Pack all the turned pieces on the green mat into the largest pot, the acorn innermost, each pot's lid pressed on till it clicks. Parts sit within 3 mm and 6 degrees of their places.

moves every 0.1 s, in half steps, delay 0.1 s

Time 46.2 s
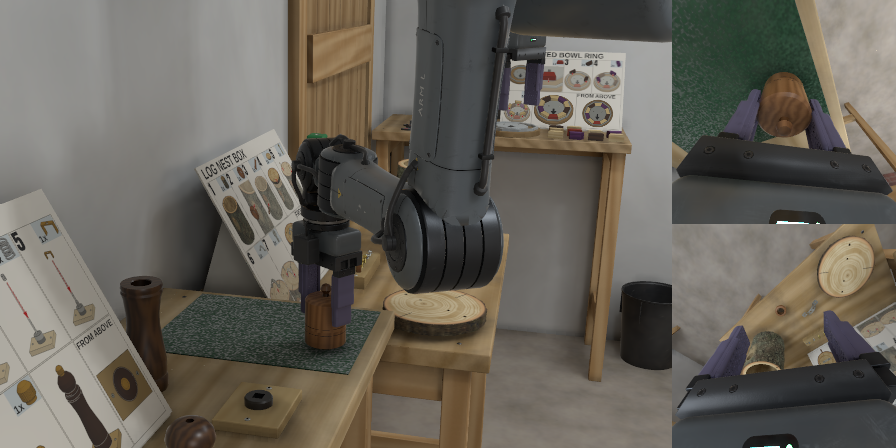C515 R580547624500600500431500428094e641442599 L497609526500600500566500425057e525554440

hold
hold
L500500500500500500515
hold
hold
hold
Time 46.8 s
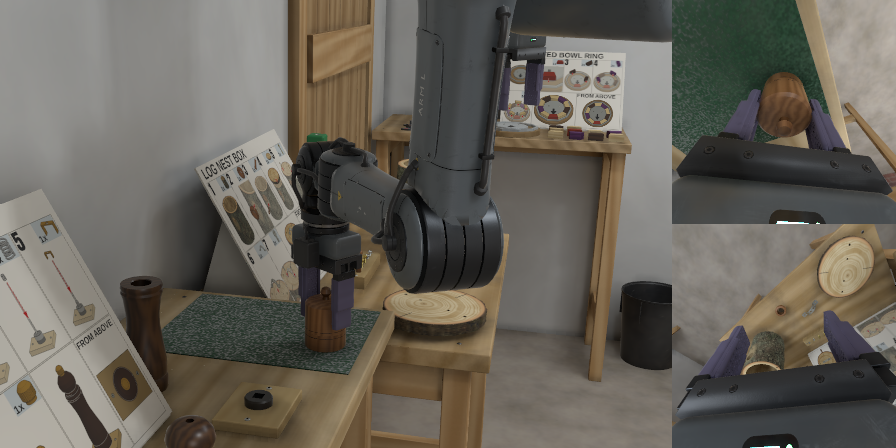C515 R580547624500600500431500428094e641442599 L497610526500600500566500425064e525554440

hold
hold
L500496500
L500476500
L500450500
L500426500
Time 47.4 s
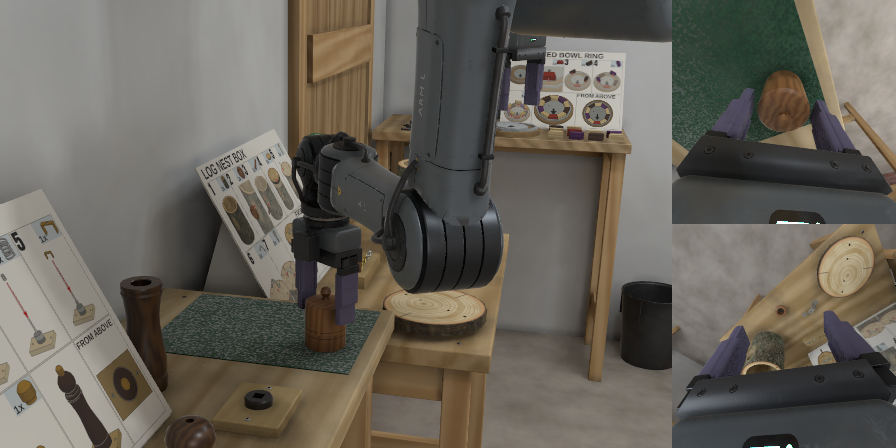C515 R580547624500600500431500428094e641442599 L497604526500600500566500425072e525554440

L500414500
L500424500e499500512
L498444500
L500470500
L500490500
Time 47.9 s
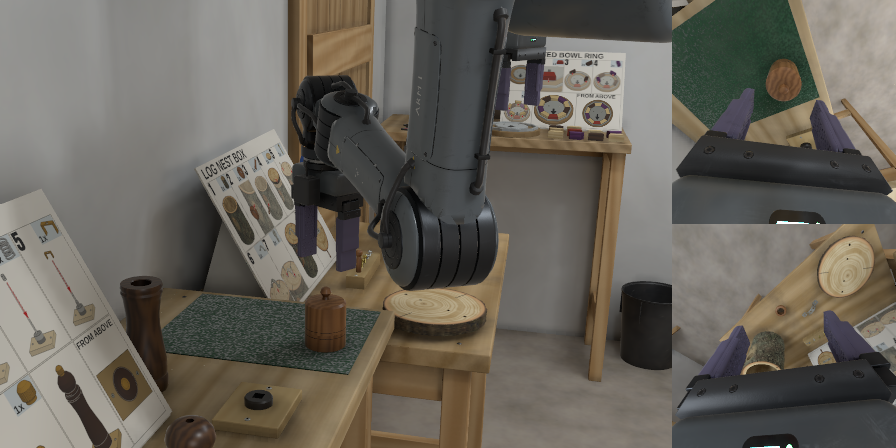C515 R580547624500600500431500428094e641442599 L497587526500600500566500425072e524554442

hold
hold
hold
hold
hold
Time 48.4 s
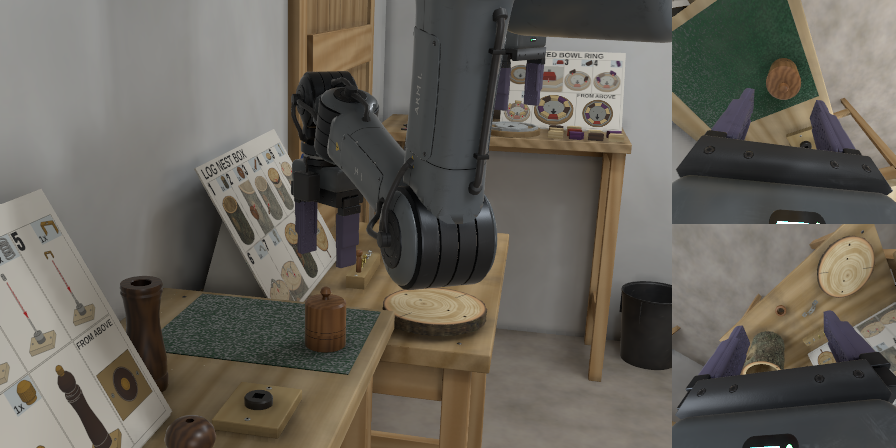C515 R580547624500600500431500428094e641442599 L497587526500600500566500425072e524554442

hold
hold
hold
hold
hold
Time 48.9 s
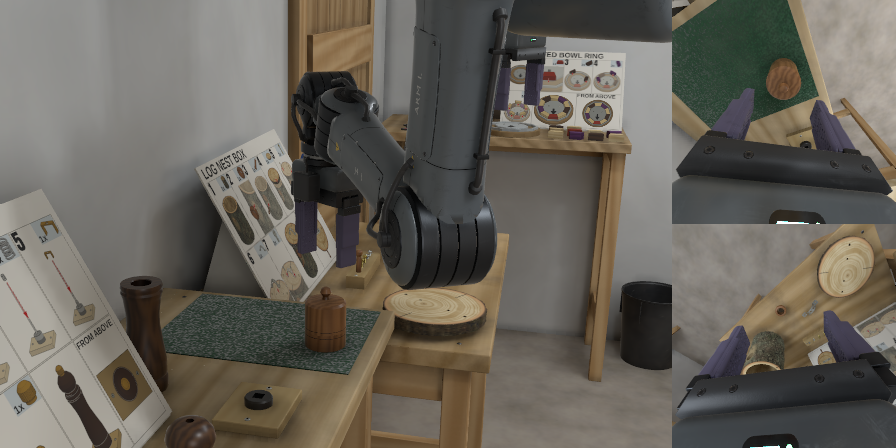C515 R580547624500600500431500428094e641442599 L497587526500600500566500425072e524554442

done
